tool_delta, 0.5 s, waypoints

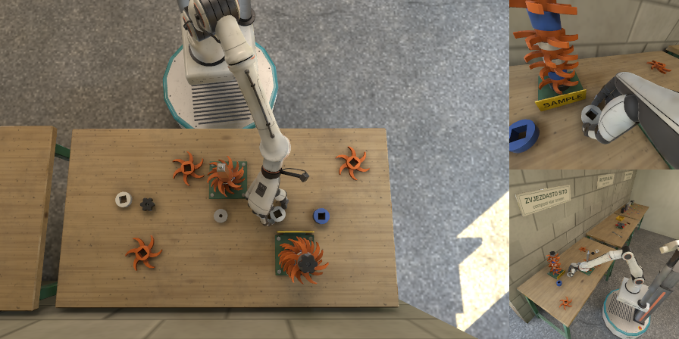R 79 1193 51, 35 89 -29, -65 0 -76, 28, tips 22 32 176, 22 102 178, 9 62 99, -14 57 89, -30 57 80. Base. Camera 1214, 0 98 17, 100 0 0

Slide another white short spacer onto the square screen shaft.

R507500487500500500485t503539488i504462488m500500492r500502492l499502494 B500500500
